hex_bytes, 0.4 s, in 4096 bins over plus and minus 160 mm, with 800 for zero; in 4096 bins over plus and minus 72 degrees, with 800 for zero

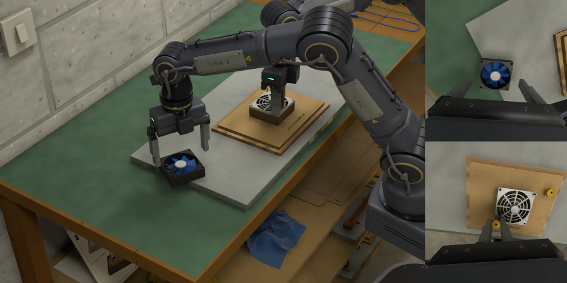R 118 899 1357, -1 100 0, 38 0 93, 18. L -104 912 1207, 0 100 0, 90 0 44, 104. Base. Camera 986, -2 59 81, 100 4 0

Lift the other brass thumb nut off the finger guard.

8038047BC7FF7FA86DFFF8008008008008008000DF800800800
